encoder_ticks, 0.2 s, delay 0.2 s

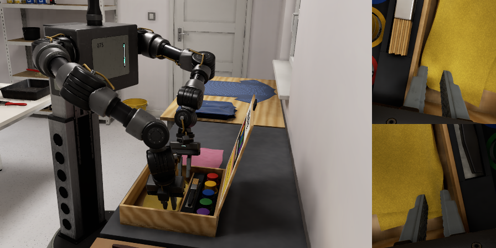R joints 86 30 -123 63 -47 31 22, 604 -278 57, -8 36 -93, 94 34 5, 18. L joints 81 -2 -109 78 -52 -11 97, 534 -76 60, 16 -29 -95, -94 -34 -6, 18. Torso joints 734. Base. Camera 1148 -1115 693, -48 81 -34, 86 51 2
3032,2385,653,2768,1515,2400,2294,18,2971,2030,812,2933,1458,1926,3147,18,734,0,0,2048

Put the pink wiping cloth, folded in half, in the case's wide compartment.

3129,2415,669,2896,1467,2378,2365,43,3058,2090,850,3076,1397,1945,3233,44,734,0,0,2048
